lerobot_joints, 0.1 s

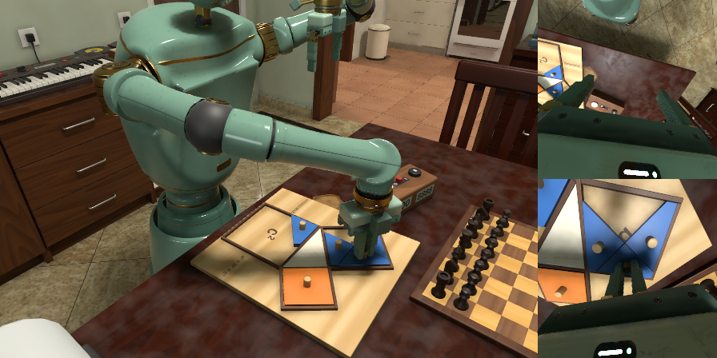R joints 109 12 -111 55 -101 89 -135, 658 -113 41, 0 0 -100, 50 86 1, 12. L joints 128 51 -70 127 -108 140 -148, 358 202 302, 0 0 -100, 0 100 0, 110. Torso joints 190. Base. Camera 869 -690 592, -52 66 -54, 79 61 -1
{"right_j1.pos": 109.3, "right_j2.pos": 11.6, "right_j3.pos": -111.4, "right_j4.pos": 55.5, "right_j5.pos": -101.1, "right_j6.pos": 89.2, "right_j7.pos": -134.7, "right_grip.pos": 11, "left_j1.pos": 128.3, "left_j2.pos": 50.9, "left_j3.pos": -69.7, "left_j4.pos": 127.5, "left_j5.pos": -107.9, "left_j6.pos": 140.3, "left_j7.pos": -148.4, "left_grip.pos": 100, "t1.pos": 190.0, "forward.pos": 0.0, "left.pos": 0.0, "turn_left.pos": 0.0}

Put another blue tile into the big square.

{"right_j1.pos": 109.6, "right_j2.pos": 11.5, "right_j3.pos": -111.4, "right_j4.pos": 55.6, "right_j5.pos": -101.1, "right_j6.pos": 89.4, "right_j7.pos": -134.7, "right_grip.pos": 0, "left_j1.pos": 128.3, "left_j2.pos": 50.9, "left_j3.pos": -69.7, "left_j4.pos": 127.5, "left_j5.pos": -107.9, "left_j6.pos": 140.3, "left_j7.pos": -148.4, "left_grip.pos": 100, "t1.pos": 190.0, "forward.pos": 0.1, "left.pos": 0.2, "turn_left.pos": 0.0}
